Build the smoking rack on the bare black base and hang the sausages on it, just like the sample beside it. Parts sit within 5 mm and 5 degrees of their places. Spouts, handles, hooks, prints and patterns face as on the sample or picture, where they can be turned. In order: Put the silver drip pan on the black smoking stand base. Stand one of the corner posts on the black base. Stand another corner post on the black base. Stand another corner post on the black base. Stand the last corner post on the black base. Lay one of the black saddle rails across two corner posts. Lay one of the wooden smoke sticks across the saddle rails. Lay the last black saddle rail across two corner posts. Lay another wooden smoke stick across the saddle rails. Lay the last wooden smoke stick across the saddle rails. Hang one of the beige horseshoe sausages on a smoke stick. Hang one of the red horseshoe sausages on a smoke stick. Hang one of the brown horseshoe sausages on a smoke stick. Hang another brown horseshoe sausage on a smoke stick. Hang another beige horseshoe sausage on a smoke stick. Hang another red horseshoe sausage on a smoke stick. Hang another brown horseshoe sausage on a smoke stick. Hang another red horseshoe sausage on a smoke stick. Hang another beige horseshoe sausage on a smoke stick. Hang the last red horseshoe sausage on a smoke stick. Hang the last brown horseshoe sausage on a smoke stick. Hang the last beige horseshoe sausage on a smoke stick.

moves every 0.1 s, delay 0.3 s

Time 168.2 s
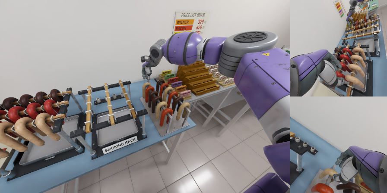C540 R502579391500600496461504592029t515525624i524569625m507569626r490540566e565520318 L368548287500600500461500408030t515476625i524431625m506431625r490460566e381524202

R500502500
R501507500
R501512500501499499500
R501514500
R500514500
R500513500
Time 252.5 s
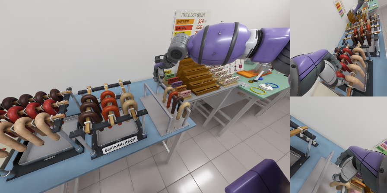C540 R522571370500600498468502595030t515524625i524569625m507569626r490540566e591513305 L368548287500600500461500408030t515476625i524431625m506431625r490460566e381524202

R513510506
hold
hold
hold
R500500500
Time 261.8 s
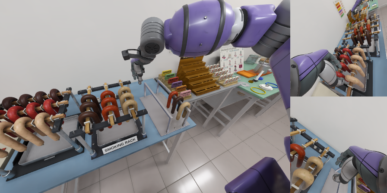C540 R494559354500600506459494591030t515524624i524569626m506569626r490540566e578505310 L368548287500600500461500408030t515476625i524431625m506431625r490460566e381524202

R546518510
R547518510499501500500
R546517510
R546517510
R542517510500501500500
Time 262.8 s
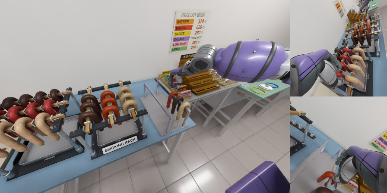C540 R541577365501600505463496593030t515524624i524569626m506569626r490540566e608524292 L368548287500600500461500408030t515476625i524431625m506431625r490460566e381524202

hold
R500500500
R500504500498500499500e497495501
R500509500496499499500
R499512500
R500515499
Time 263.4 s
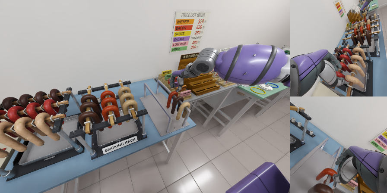C540 R544579365501600504463496593030t515524624i524569626m506569626r490540566e609525291 L368548287500600500461500408030t515476625i524431625m506431625r490460566e381524202

R500514500
R500512500
R500507500
hold
hold
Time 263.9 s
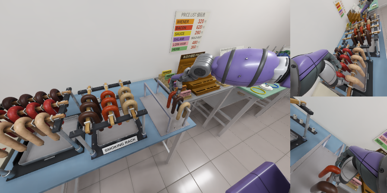C540 R543585365502600501462500592030t515524624i524569626m506569626r490540566e608524293 L368547287500600500461500408030t515476625i524431625m506431625r490460566e381524202

R500500500t500503500i500497500m500496499
Rt500505500i500494500m500494499
hold
Rt500504500i500494500m500495500
Rt500504500i500494500m500496500
Rt500501500i500499500m500501500
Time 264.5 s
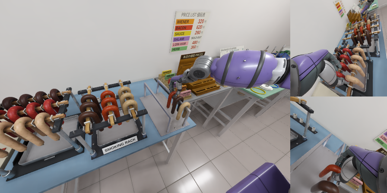C540 R543587365502600501462500592023t515527624i524565626m506565625r490540566e607525293 L368547287500600500461500408030t515476625i524431625m506431625r490460566e381524202

Rt501506498i499498499m500499499r500500499
Rt501511497i499496498m500497498r500500497
R500498500i499495498
R500485500t501510498i499493498m500495499r500500497
R500470500r500500497
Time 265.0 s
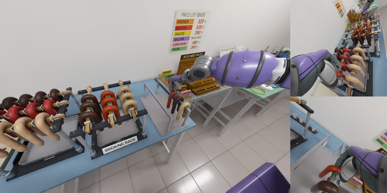C540 R543587365502600501462500592019t515529624i524563626m506563625r490540566e607525293 L368547287500600500461500408030t515476625i524431625m506431625r490460566e381524202

R500457500m499495498r500500497
R500451500t501510497i499494498r500500497
R499449500
R498454500r500501497
R488462499
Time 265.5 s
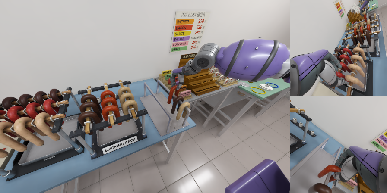C540 R544573365502600501462499592018t515530624i524562626m506562625r490540561e608523292 L368547287500600500461500408030t515476625i524431625m506431625r490460566e381524202

R475468498
R463474497m500496499r500501498
R456476496
R453479495e470476519
R452480495e468475517
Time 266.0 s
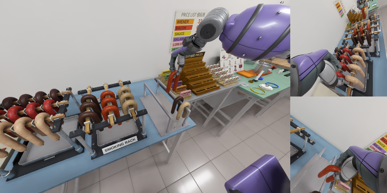C540 R536552364502600501462499592018t515530624i524562625m506562625r490541557e605517294 L368547287500600500461500408030t515476625i524431625m506431625r490460566e381524202

R452480496500499500500e465477516
R451480497
R452480498
R451480497
R451483496e458483509
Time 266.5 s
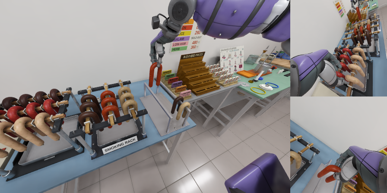C540 R513542362502600501461500592018t515530624i524562625m506562625r490542556e588504304 L368548287500600500461499408030t515476625i524431625m506431625r490460566e381524202

R450486496e455484507
R448490494500499500500e454487505
R449495492e455492504
R449499490e456495502
R449502489e455498500
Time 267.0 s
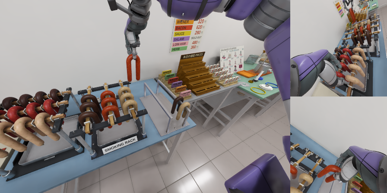C540 R484532360502600501461500592018t515530624i524562625m506562625r490542556e565495309 L368547287500600500461500408030t515476625i524431625m506431625r490460566e381524202

R451505489e456500498
R455507489e460501496
R467509491e471503497
R481511495e484505499
R493506498500499501500e494502500
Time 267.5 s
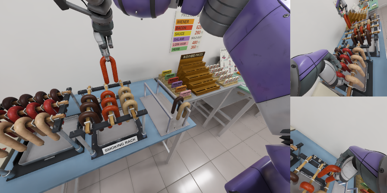C540 R457533354503600500460501592018t515530624i524562625m506562625r490542556e541493310 L368548287500600500461500408030t515476625i524431625m506431625r490460566e381524202

hold
hold
R500500500
hold
R500502500501501499500
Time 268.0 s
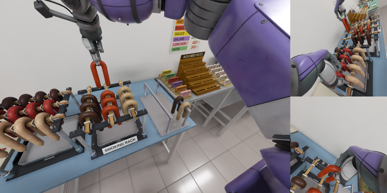C540 R450536351502600500460501592018t515530624i524562625m506562625r490542556e532494309 L368547287500600500461500408030t515476625i524431625m506431625r490460566e381524202

R500503501502502498500
R500503500503502497500
R500502500503502498500
R499502500502501499500
R500504501501501499500
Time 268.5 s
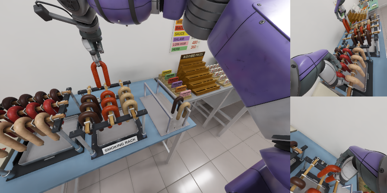C540 R450537352504600502461500592018t515530624i524562625m506562625r490542556e531494309 L368547287500600500461500408030t515476625i524431625m506431625r490460566e381524202

R500514501
R500526500
R500535500
R500538500e500513507
R500539500e499513506
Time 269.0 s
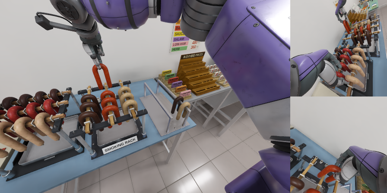C540 R450541352506600505463498593018t515530624i524562625m506562625r490542556e530494309 L368547287500600500461500408030t515476625i524431625m506431625r490460566e381524202

R500539500e499514506
R500533500
R500523500
R501515499
hold
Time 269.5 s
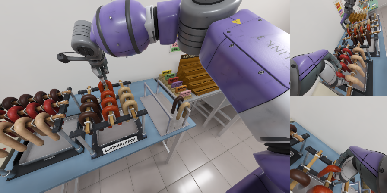C540 R450561352506600505463498593018t515530624i524562625m506562625r490542556e530502312 L368548287500600500461500408030t515476625i524431625m506431625r490460566e381524202

hold
hold
Rt500505499i500497499m500498499
Rt500501500i500499500m500499500
Rt500499500i500501500m500501500
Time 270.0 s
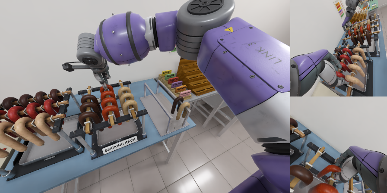C540 R450567352506600505463498593018t515530624i524562625m506562625r490542556e530505314 L368548287500600500461500408030t515476625i524431625m506431625r490460566e381524202

Rt500499500i500502500m500502500
Rt500498500i500502500m500503500
Rt500497500i500503500m500503500
Rt500497500i500505500m500504500r500499502
Rr500499505
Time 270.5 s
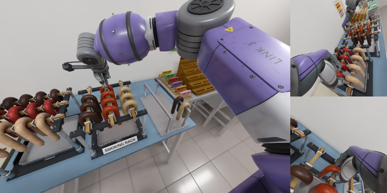C540 R450567352506600505463498593021t515528624i524564626m506564625r490542556e530505314 L368548287500600500461500408030t515476625i524431625m506431625r490460566e381524202

Rm500502500r500499506
Rm500501500r500499506
R500494501r500499505
R500482500
R508476500r500500502
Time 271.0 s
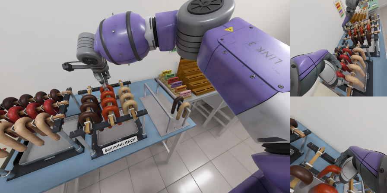C540 R450567352506600505463498593029t514525624i524569626m506569625r490541561e530505314 L368548287500600500461500408030t515476625i524431625m506431625r490460566e381524202

R523478501
R537484502499499500500r500500501e539489501
R547491502497499501500e547490500
R552498501497499501500
R552504500497498501500
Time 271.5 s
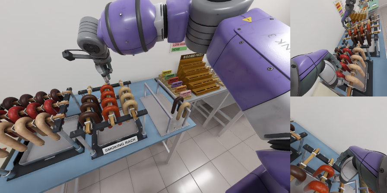C540 R456558353506600505463498593029t514525624i524569626m506569625r490540565e535502313 L368548287500600500461500408030t515476625i524431625m506431625r490460566e381524202

R552510500496498501500
R551514500496499501500e550512494
R551516500497500501500e549512490
R550515499498499501500e547513487
R550515500e546515484
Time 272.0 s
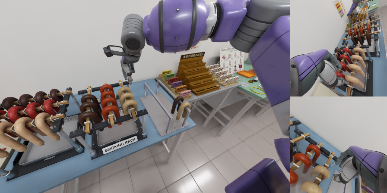C540 R483559353503600499460502592029t514525624i524569626m506569625r490540566e562501313 L368548287500600500461500408030t515476625i524431625m506431625r490460566e381524202

R552514500498500500500
R552514500
R552513500499499500500
R551514500499499500500
R551513501
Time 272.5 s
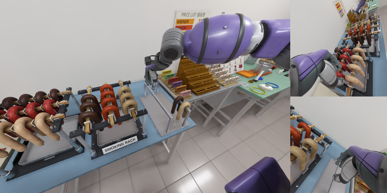C540 R511567353502600496459504591029t514525624i524569626m506569625r490540566e588509306 L368547287500600500461500408030t515476625i524431625m506431625r490460566e381524202

R551514501499500500500
R549513501
R540513500
R526513500499500499500
R513510500
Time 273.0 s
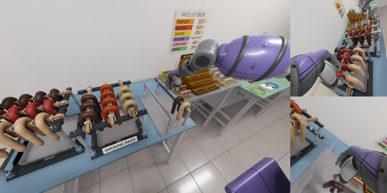C540 R538574353501600495458505591029t514525624i524569626m506569625r490540566e608522291 L368547287500600500461500408030t515476625i524431625m506431625r490460566e381524202

hold
R500501500500500500500
hold
R500500500
R500502500501501500500
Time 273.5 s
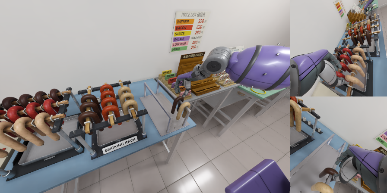C540 R548579353502600494458506591029t514525624i524569626m506569625r490540566e614527284 L368547287500600500461500408030t515476625i524431625m506431625r490460566e381524202

R501505500502502500500
R501506500503502501500
R501505499503502501500
R501506499
R500510500
R500514500
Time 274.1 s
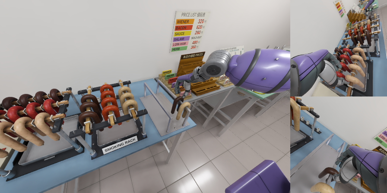C540 R548581353501600497461503592029t514525624i524569626m506569625r490540566e615528283 L368547287500600500461500408030t515476625i524431625m506431625r490460566e381524202

R500514500
R500510500
R500505500
hold
hold
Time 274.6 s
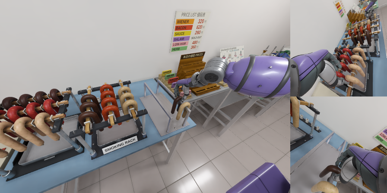C540 R548587353501600498461502592029t514525624i524569626m506569625r490540566e615529283 L368547287500600500461500408030t515476625i524431625m506431625r490460566e381524202

Rt501505500i500494500m500495500
hold
Rt500505500i500494500m500495500
Rt500504500i500494500m500495500
Rt500499500i500499500m500495500
Rt500504499i499497499m500499499
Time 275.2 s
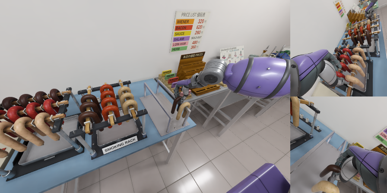C540 R548587353501600498461502592021t515529624i524564626m506565625r490540566e615530283 L368547287500600500461500408030t515476625i524431625m506431625r490460566e381524202

Rt501509497i499496498m500498498r500500498
Rt501513496i499495498m500497498r500500497
R500491500t501511497
R500475500i499494498m500495498r500500497
R500460500r500500497
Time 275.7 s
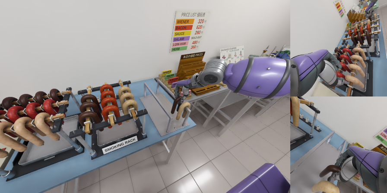C540 R548587353501600498461502592019t515529624i524562626m506563625r490540566e615530283 L368547287500600500461500408030t515476625i524431625m506431625r490460566e381524202

R499449500
R499446500r500500497
R498449500
R489456500r500501497
R473463498
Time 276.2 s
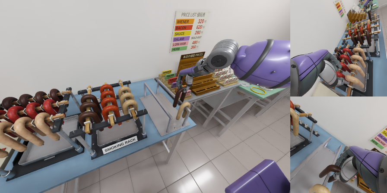C540 R548569353500600499461501592018t515530624i524562625m506563625r490540561e615528283 L368547287500600500461500408030t515476625i524431625m506431625r490460566e381524202

R459469496
R451473495r500501499e474473526
R448476494e470470525
R447477494e466470524
R447479494r499501499
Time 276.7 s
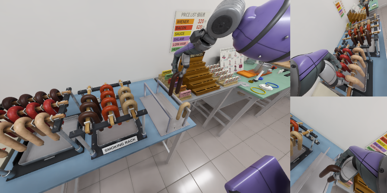C540 R536548352501600498461502592018t515530624i524562625m506563625r490541557e609519290 L368547287500600500461500408030t515476625i524431625m506431625r490460566e381524202

R447480495
R446481494500499500500
R446481494e455476515
R446483494e453477512
R446483495e451479509
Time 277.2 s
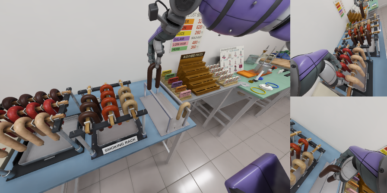C540 R507537348501600498461502592018t515530624i524562625m506563625r489543556e590505303 L368547287500600500461500408030t515476625i524431625m506431625r490460566e381524202

R445485496e449483507
R445486496e448486504
R446489496e448489501
R444491496e445492498
R443495497e444497496
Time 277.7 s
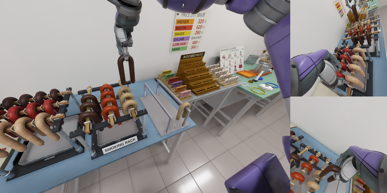C540 R481529346501600498461502592018t515530624i524562625m506563625r489543556e563493309 L368548287500600500461500408030t515476625i524431625m506431625r490460566e381524202

R444500498500499500500e444501493
R445505499
R447513500
R455520501
R470527501
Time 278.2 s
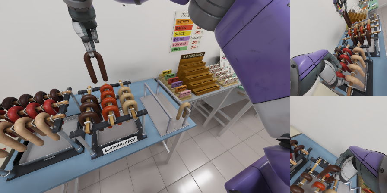C540 R451525344502600497460503592018t515530624i524562625m506563625r489543556e533490307 L368548287500600500462500408030t515476625i524431625m506431625r490460566e381524202

R485524502
hold
R500501501
hold
R500500500
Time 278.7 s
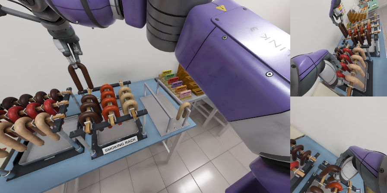C540 R431536344502600497460503592018t515530624i524562625m506563625r489543556e513498304 L368548287500600500461500408030t515476625i524431625m506431625r490460566e381524202

R500506500501500500500
R500516500
R500521500501501499500e500505503
R500519501502502499500e500503501
R499519500e500504502
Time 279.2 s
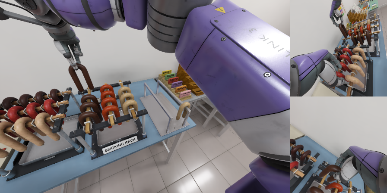C540 R431538344501600499460502592018t515530624i524562625m506563625r489543556e513499304 L368548287500600500461500408030t515476625i524431625m506431625r490460566e381524202

R500526500
R500534500
R500540500
R500538500
R500533500e500512504
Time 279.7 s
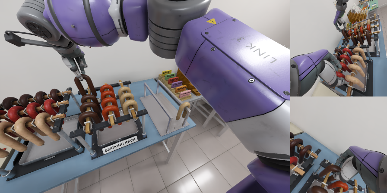C540 R431549344502600500461500592018t515530624i524562625m506563625r489543556e514502306 L368547287500600500461500408030t515476625i524431625m506431625r490460566e381524202

R500521500
R500509500
hold
hold
Rt502508498i500496499m499496498
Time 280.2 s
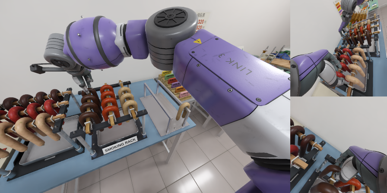C540 R430568344502600500461501592018t515530624i524562625m506563625r489543556e514510309 L368548287500600500461500408030t515476625i524431625m506431625r490460566e381524202

Rt501503500i500499500m500499500
Rt500499500i500501500m500501500
Rt500499500i500501500m500502500
Rt500498500i500502500m500502500
Rt500498500i500502500m500502500
